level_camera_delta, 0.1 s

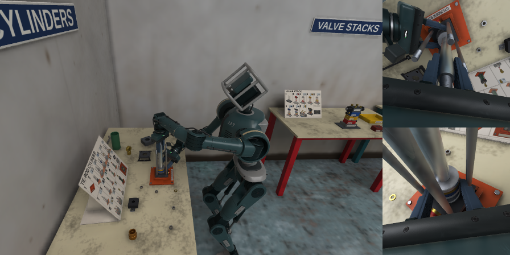R -138 904 1087, -54 51 -67, -77 0 63, 48. L -147 750 1073, 0 100 0, -54 0 -84, 25. Base. Camera 967, 2 48 88, 100 -5 0

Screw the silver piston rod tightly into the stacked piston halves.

R500506500501500498491 L500500502501555501494
